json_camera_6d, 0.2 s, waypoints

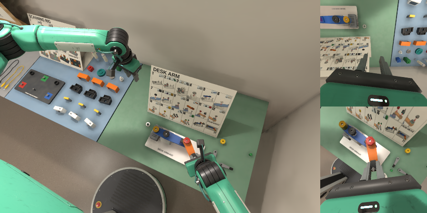R 148 218 758, -5 0 100, 94 -34 5, 15. L -124 -135 798, 11 42 90, -80 -50 33, 37. Base. Camera 968, -11 -42 -90
{"right": {"position": [0.148, 0.218, 0.758], "rotation": [-0.339, -0.941, -0.015, 0.940, -0.339, 0.047], "gripper": 0.015}, "left": {"position": [-0.124, -0.135, 0.798], "rotation": [-0.590, 0.756, -0.283, -0.800, -0.500, 0.332], "gripper": 0.037}, "base": [0.000, 0.000, 0.000]}

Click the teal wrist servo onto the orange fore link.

{"right": {"position": [0.149, 0.219, 0.763], "rotation": [-0.339, -0.941, -0.015, 0.939, -0.340, 0.046], "gripper": 0.000}, "left": {"position": [-0.124, -0.135, 0.798], "rotation": [-0.590, 0.756, -0.283, -0.800, -0.500, 0.332], "gripper": 0.037}, "base": [0.000, 0.000, 0.000]}
